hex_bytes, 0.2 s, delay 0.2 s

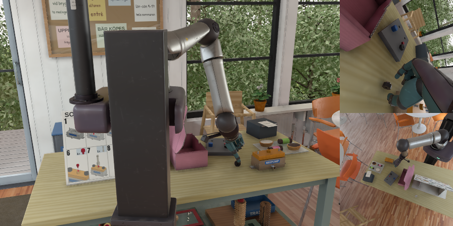R 275 548 1172, 41 91 -1, 2 0 100, 25, tips 15 19 124, 15 75 126, 7 43 74, -10 40 66, -21 39 60. Base. Camera 589, -1 28 96, 100 2 0

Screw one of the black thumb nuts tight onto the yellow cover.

74982A64D75B841659BE2800800800800800800800800800800800800800800800800800800
